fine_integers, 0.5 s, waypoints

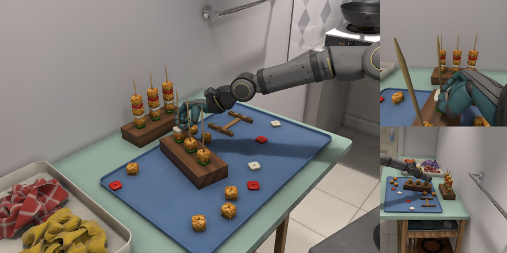R 590 262 87, 0 71 -71, 100 1 0, 0, tips 14 31 90, 15 49 92, 6 36 63. Base. Camera -141 634 578, 75 -42 -51, -51 -86 -5
59018,26248,8739,-17543,-17639,-7275,0,1421,3069,9028,1523,4871,9168,555,3637,6279,0,0,0

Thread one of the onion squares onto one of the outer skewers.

59055,25527,9739,-17548,-17618,-7217,3379,1112,441,8990,1120,7475,9024,550,3640,6202,1,21,0
